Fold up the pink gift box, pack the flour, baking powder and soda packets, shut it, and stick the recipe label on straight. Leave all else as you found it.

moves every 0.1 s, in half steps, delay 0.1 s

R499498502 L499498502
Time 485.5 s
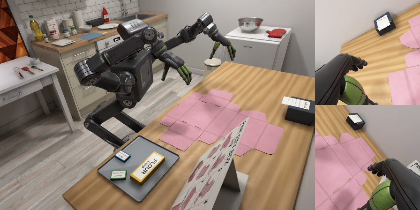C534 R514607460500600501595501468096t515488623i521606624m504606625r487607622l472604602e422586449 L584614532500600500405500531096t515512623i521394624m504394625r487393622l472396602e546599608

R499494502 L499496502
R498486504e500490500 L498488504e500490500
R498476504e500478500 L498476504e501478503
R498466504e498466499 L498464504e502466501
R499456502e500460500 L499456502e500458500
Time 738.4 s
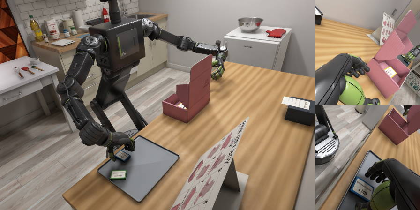C534 R450664408500600500560500580061t515509624i521584626m504585625r487586621l473584611e399605448 L571642546416537461458500591062t515492624i521415625m504415625r487414622l473412609e541621630

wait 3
Ri501500500
hold
R498498504
hold
hold
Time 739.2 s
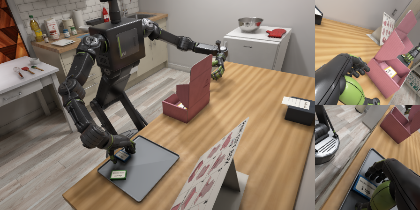C534 R450666408500600500560500580061t515509624i521585625m504585625r487586621l473584611e400606448 L571642546416537461458500591062t515492624i521415625m504415625r487414622l473412609e541621630

Rt500504500i500497500m500497500r500496500
Rt500505500i500495500m500495500r500495500l499502499
Rt500505500r500495500l499502499
Rt500504500i500495500m500495500r500495500l499502499
Rt500504500i500495500m500495500r500495500l499503498
Rt500504500i500495500m500495500r500495500l499503498
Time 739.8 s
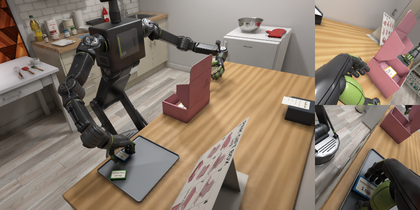C534 R450666408500600500560500580052t515514624i521581625m504580625r487580621l473583611e400606448 L571642546416537461458500591062t515492624i521415625m504415625r487414622l473412609e541621630

Rt500504500i500495500m500495500r500495500l499508498
Rt500504500i500495500m500495500r500495500
Rt500504500i500495500m500495500r500495500
Rt500504500i500495500m500495500r500495500
Rt499499500i500494500m500499500r500495500
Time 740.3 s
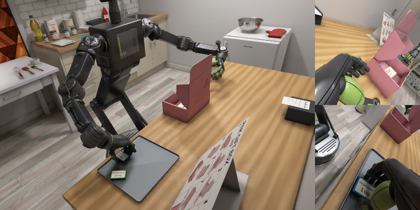C534 R450666408500600500560500580039t516519625i521574626m504573625r487572621l472590609e400606448 L571642546416537461458500591062t515492624i521415625m504415625r487414622l473412609e541621630

R499500502i500494500m500501500r501500500
Rt500503500i500498500m500499500r501500500
Rt501515497i499495498m500496499r500499500
Rt502525494i499491497m500493498l500499500
Rt502528493i499487497m500493498r500497499
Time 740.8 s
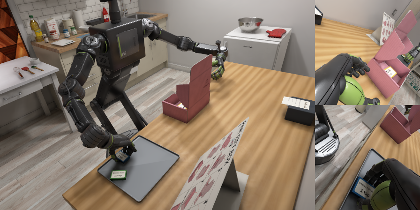C534 R450666408500600500560500580037t515519625i521571626m504571625r488570622l472590609e400606448 L571642546416537461458500591062t515492624i521415625m504415625r487414622l473412609e541621630

Rt502525493i500486497m501492498r500496499l500499500
Rl500498501
Rt501524493
Rt500524493
Rl501501500
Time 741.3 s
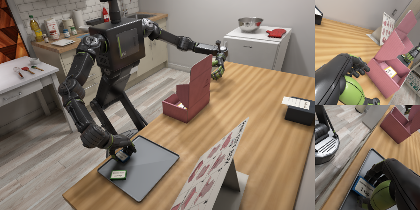C534 R450666408500600500560500580034t517522624i521571625m504570625r487569621l472588610e400606448 L571642546416537461458500591062t515492624i521415625m504415625r487414622l473412609e541621630

R499498502
R499488502
R498472504
R497438503e484472493
R499412502e484460491
R499430502e492472494
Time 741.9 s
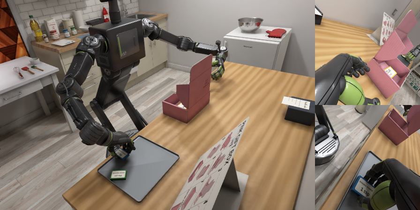C534 R450660408500600500560500580034t517522624i521571625m504571625r487570621l473588610e397603447 L571642546416537461458500591062t515492624i521415625m504415625r487414622l473412609e541621630

R498472504
hold
hold
R499498502t499524493r501496499
R500496504500502500500
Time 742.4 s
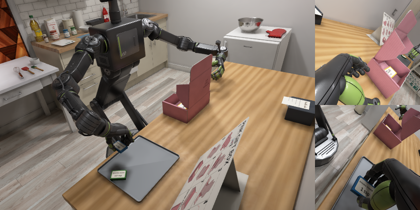C534 R450651408500600500560500580034t517522624i521571625m504571625r487570621l473588610e396600447 L571642546416537461458500591062t515492624i521415625m504415625r487414622l473412609e541621630

R518486523500514500500
R539472546500528500500
R550462561500534500500
R552462565500536500500
R552466565501538498500
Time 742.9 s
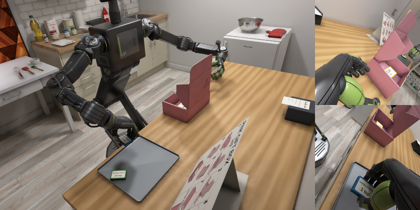C534 R457647416499600499573501569034t516522624i521571625m504571625r488570621l473588610e388599448 L571642546416537461458500591062t515492624i521415625m504415625r487414622l473412609e541621631

R548470565501538498500
R540478563501538498500
R534484563501538498500
R529490563501538498500
R525492563501538498500
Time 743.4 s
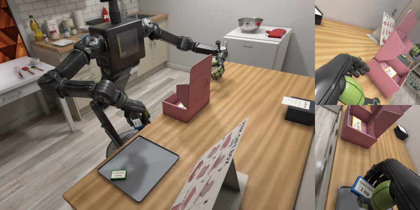C534 R469640433499600499592501539034t516522624i521571625m504571625r488570621l473588610e380597450 L571642546416537461458500591062t515492624i521415625m504415625r487414622l473412609e541621630

R523492562501538498500
R525494563501536498500
R525494561501536498500e508494497
R525494561502538501500e516502494
R525494563502538501500
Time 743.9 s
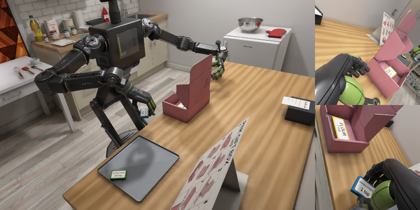C534 R476639449500600499600500506034t516522624i521571625m504571625r488570621l473588610e377595450 L571642546416537461458500591062t515492624i521415625m504415625r487414622l473412609e541621630

R523496562500538500500
R523494562501538498500
R525494563501538498500
R525494561500538500500
R527494562500538500500
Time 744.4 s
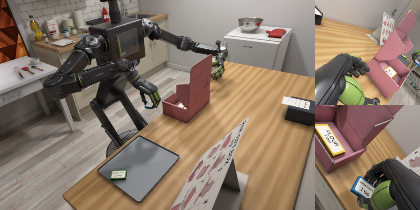C534 R483638466500600500596500471034t516522624i521571625m504571625r488570621l473588610e388600448 L571642546416537461458500591062t515492624i521415625m504415625r487414622l473412609e541621630

R536494568500536500500
R550494575500534500500e636532509
R565496575502526501500e643524522
R575496572502518501500
R582498567500512500500
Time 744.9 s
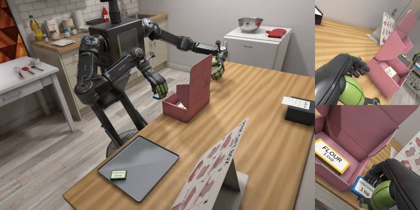C534 R496637485500600500582500442034t516522624i521571625m504571625r488570621l473588610e420609450 L571642546416537461458500591062t515492624i521415625m504415625r487414622l473412609e541621630

R587500560498508499500t498524493m500492497
R591504551500504500500
R593508543501502498500
R592516534e569494548
R591528527
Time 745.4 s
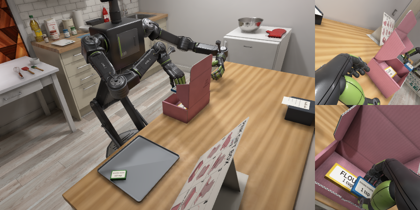C534 R521638500499600500577501437034t515522624i521571625m504570625r488570621l473588610e449611464 L571642546416537461458500591062t515492624i521415625m504415625r487414622l473412609e541621631

R566556514
R534584502
R511574496501500498500
R500542496
R497522497
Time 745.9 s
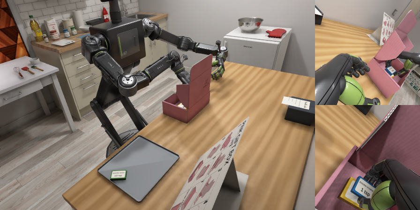C534 R536654504499600500577501436034t515522624i521571625m504570625r488570621l473588610e456616472 L571642546416537461458500591062t515492624i521415625m504415625r487414622l473412609e541621631

R496518498t501524494 L497498501
R496518498
R496516498e500500500
R496510498
hold
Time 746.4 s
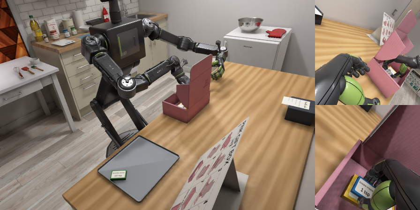C534 R536659504500600500577500437034t515521624i521570625m504570625r488570621l473588610e455618473 L571642546416537461458500591062t515492624i521415625m504415625r487414622l473412609e541621631

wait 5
R497498497
hold
hold
R497496501
Rt501521494i499489497m500494498
R497494501t500509498i500495499m500497499r500499500l500501500
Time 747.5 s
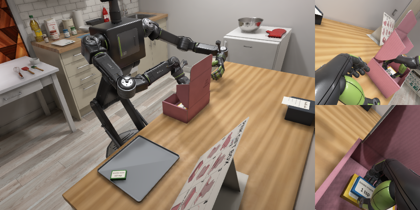C534 R536660503500600500577500436034t515521624i521570625m504570625r488570621l473588610e455618472 L571642546416537461458500591062t515492624i521415625m504415625r487414622l473412609e541621631

R497490501t500499500i500501500m500501500r500501500
R496458500t500497500i500503500m500503500r500503500l500503499
R493418501t500496500i500505500m500505500r500505500l500504499
R473410501t500487500i500515500m500514500r500513500l499512495
R447426501t500482500i500519500m500518500r500520500l500512495
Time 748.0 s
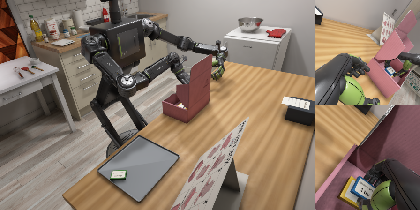C534 R536651503500600500577500436040t515518624i521574625m504573625r488572622l473590609e456615471 L571642546416537461458500591062t515492624i521415625m504415625r487414622l473412609e541621631

R421454487t500486500m500516500r500515500l500508496e466486463
R405478473r500510500l500503498
R399494462m500503500l499499501
R400498454499498502500l499497502
R405498447499494502500l499497502
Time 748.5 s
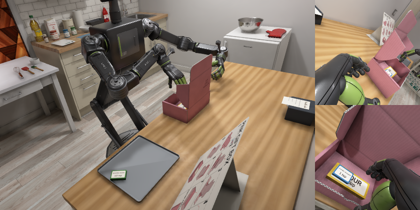C534 R515640499501600500577500437076t515501624i521592625m504592625r488592622l472601604e444613461 L571642546416537461458500591062t515492624i521415625m504415625r487414622l473412609e541621631

R408500440501494503500l501494503e390488452
R414500432501492503500e378478455
R421500426500490500500
R428502420500488500500
R437502414499486502500
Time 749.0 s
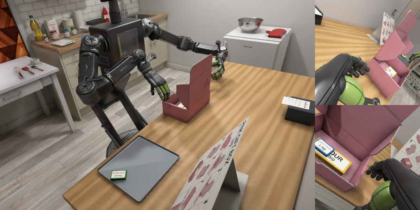C534 R492640482500600500581500442076t515501624i521592625m504592625r488593622l473594607e413609449 L571642546416537461458500591062t515492624i521415625m504415625r487414622l473412609e541621630

R446502409500484500500
R451504407500482500500
R452504405500482500500
R455504404500482500500
R455504404500482500500
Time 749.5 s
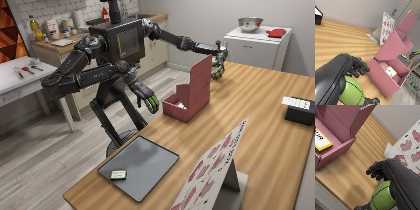C534 R478641457499600500589501455076t515501624i521592625m504592625r488593622l473594607e381598450 L571642546416537461458500591062t515492624i521415625m504415625r487414622l473412609e541621630

R455502404498482499500
R452504405498482499500
R452504405500482500500
R454504406500482500500
R454504406498482499500
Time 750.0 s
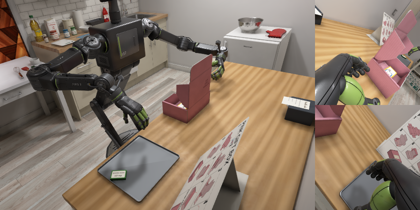C534 R466643431499600500596501471076t515501624i521592625m504592625r488593622l473594607e369590454 L571642546416537461458500591062t515492624i521415625m504415625r487414622l473412609e541621630

R454504406498480499500
R454504406500480500500
R456504406499480502500e532512486
R456502406497482501500
R457502409497484501500
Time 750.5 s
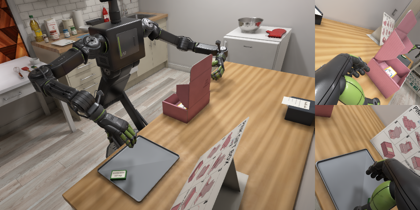C534 R453645404500600501599500488076t515501624i521592625m504592625r488593622l473594607e372592452 L571642546416537461458500591062t515492624i521415625m504415625r487414622l473412609e541621630

R456504415497484501500
R468502438498486499500
R483500473
R495498496
hold
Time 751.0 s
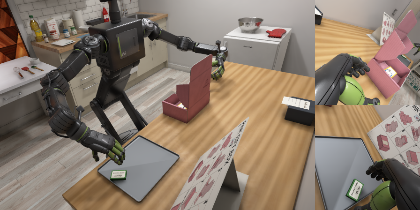C534 R445646386501600500600499501076t515501624i521592625m504592625r488593622l473594607e385596448 L571642546416537461458500591062t515492624i521415625m504415625r487414622l473412609e541621630

hold
hold
hold
R500498504
hold
hold
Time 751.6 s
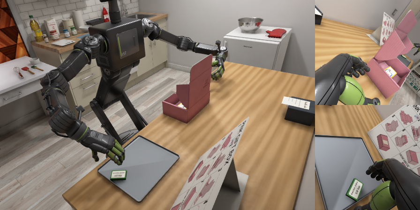C534 R445646386500600500600500501076t515501624i521592625m504592625r488593622l473594607e385596448 L571642546416537461458500591062t515492624i521415625m504415625r487414622l473412609e541621630

hold
R510522502
R523546502
R530556502
R525554502
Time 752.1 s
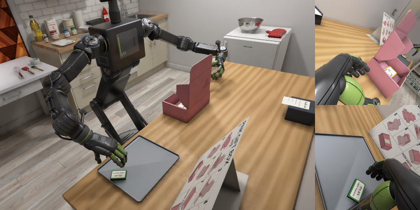C534 R447651386500600500600500501076t515501624i521592625m504592625r488593622l473594607e387598448 L571642546416537461458500591062t515492624i521415625m504415625r487414622l473412609e541621630

R514544504
R504534502500500500500
R499530502
R500530504
R499518502
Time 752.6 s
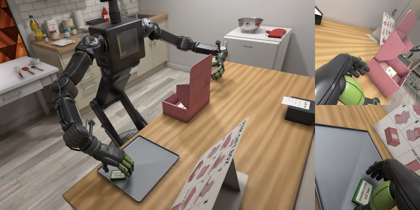C534 R451663386500600500600500501076t515501624i521592625m504592625r488593622l473594607e393603448 L571642546416537461458500591062t515492624i521415625m504415625r487414622l473412609e541621630

hold
hold
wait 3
Rt500505500i500495500m500495500r500496500l500496502
hold
Ri500495500m500495500r500496500
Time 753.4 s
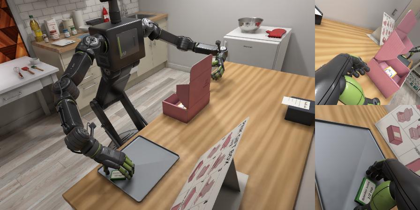C534 R451666386500600500600500501075t515502624i521592625m504591625r488592622l473593608e394604448 L571642546416537461458500591062t515492624i521415625m504415625r487414622l473412609e541621630

Rt500504500i500495500m500495500r500496500l500494501
Rt500504500i500495500m500495500r500496500
Rt500504500i500495500m500495500r500495500l500495500
Rt500504500i500495500m500495500r500495500l500497500
Rt500504500i500495500m500495500r500495500l500497500
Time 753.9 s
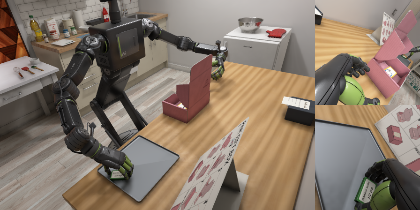C534 R451666386500600500600500501059t515509624i521583625m504583625r488585622l473584610e394604448 L571642546416537461458500591062t515492624i521415625m504415625r487414622l473412609e541621630

Rt499500500i500499500m500499500r500494500l500495500
Rt500510500i500496500m500499500r500495500
Rt501521498i500491499m500496499
Rt502529496i500487499m500494499r500497499
Rt501526495m500493498r500496499
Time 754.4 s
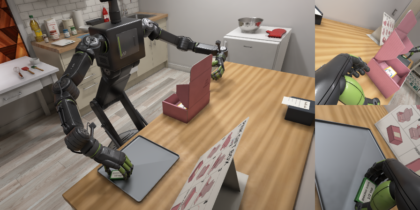C534 R451666386500600500600500501056t516510625i521581625m504581625r488580622l473579609e394604448 L571642546416537461458500591062t515492624i521415625m504415625r487414622l473412609e541621630

Rt501527495i499484498m500491498l500498500
hold
Rt500526495
hold
R498490504
R498476504
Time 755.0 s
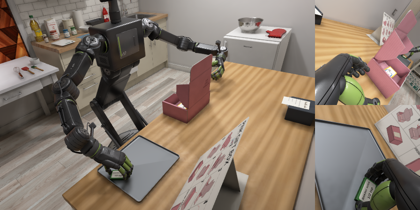C534 R451666386500600500600500501053t516512624i520581626m504581625r487580621l473577609e394604448 L571642546416537461458500591062t515492624i521415625m504415625r487414622l473412609e541621630

R499450502
R499418502
R498420504
R498458504
hold
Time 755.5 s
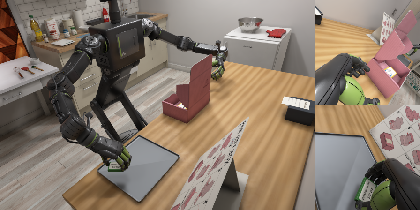C534 R451652386500600500600500501053t516512624i520581626m504581625r487580621l473577609e390599448 L571642546416537461458500591062t515492624i521415625m504415625r487414622l473412609e541621630

Rt499526495
hold
R512488518500504500500e484488502
R534472552500512500500
R550460579500518500500
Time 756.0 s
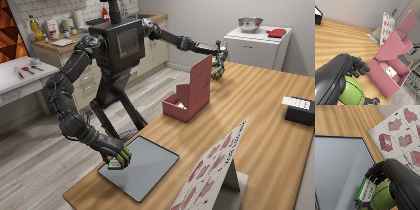C534 R452650387500600500600500499053t515512624i520581626m504581625r487580621l473577609e388598448 L571642546416537461458500591062t515492624i521415625m504415625r487414622l473412609e541621630

R556460590500520500500
R555464594500520500500
R551472599500520500500
R546478603501520498500
R538486606501520498500
